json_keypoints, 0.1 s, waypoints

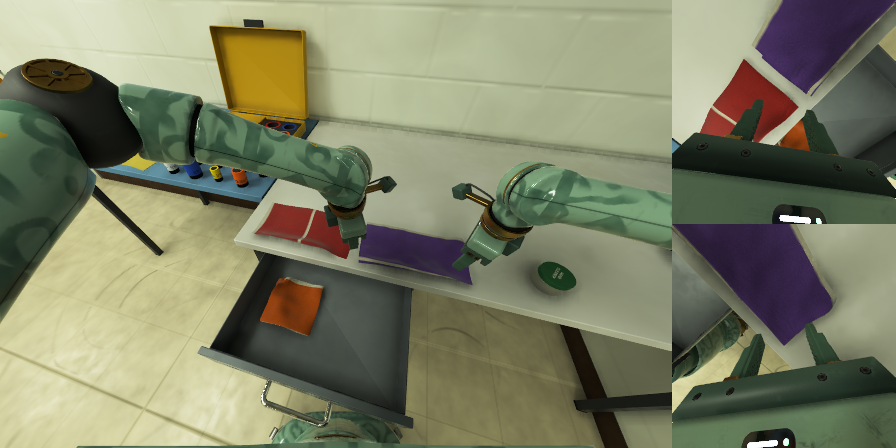R 449 -285 887, 17 -2 -99, 75 -65 14, 58. L 508 -34 890, 24 -10 -96, -96 -19 -22, 57. Base. Head 0 49. Camera 174 0 1300, 66 0 -75, 0 -100 0
{"right": {"points": [428.9, -283.1, 1005.6, 419.6, -259.8, 882.0, 477.8, -310.3, 892.6]}, "left": {"points": [478.6, -21.8, 1006.0, 471.1, -41.1, 881.7, 544.7, -26.5, 898.8]}, "base": [0.0, 0.0, 0.000], "head": [0.000, 0.849]}

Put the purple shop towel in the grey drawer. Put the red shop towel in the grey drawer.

{"right": {"points": [439.5, -277.9, 1007.4, 428.1, -250.1, 884.4, 481.5, -310.1, 892.4]}, "left": {"points": [496.3, -7.9, 1008.7, 484.1, -29.0, 884.4, 559.5, -3.6, 899.1]}, "base": [-0.2, 0.1, 0.000], "head": [-0.017, 0.847]}
